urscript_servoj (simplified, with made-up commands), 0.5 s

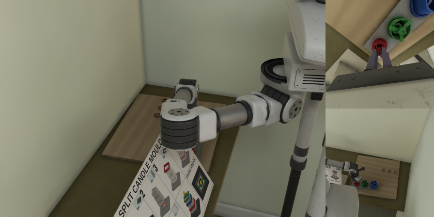R joints -48 100 102 141 93 74 125, 523 -105 79, 0 0 -100, -61 -79 0, 14. Torso joints 684. Base. Camera 392 994 988, 16 -81 -57, -98 -17 -4
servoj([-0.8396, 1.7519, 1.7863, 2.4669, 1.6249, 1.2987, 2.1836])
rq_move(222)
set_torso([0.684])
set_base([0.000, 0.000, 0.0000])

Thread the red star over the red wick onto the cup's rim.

servoj([-0.8328, 1.7398, 1.8158, 2.4619, 1.6552, 1.2883, 2.1781])
rq_move(185)
